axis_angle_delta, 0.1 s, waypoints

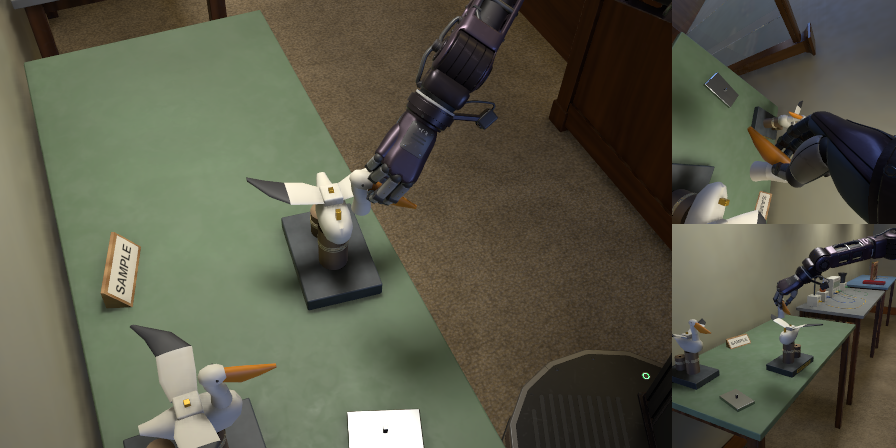R 585 33 1099, 49 -11 -87, 22 98 0, 8, tips 10 28 104, 20 48 105, 4 49 105, -8 36 47, -18 35 43. Base. Camera 611 749 1875, 3 -64 -76, -100 -5 0

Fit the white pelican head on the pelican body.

position: 0.0 0.0 0.0; rotation: 0.52 0.79 -0.31 0.1; gripper: 0.0; thumb: 0.6 2.5 -1.1; index: -0.3 -1.2 -0.5; middle: 0.0 -1.5 -0.8; ring: 0.1 -0.1 0.1; little: 0.1 -0.1 0.1
base: -1.1 2.5 -3.9
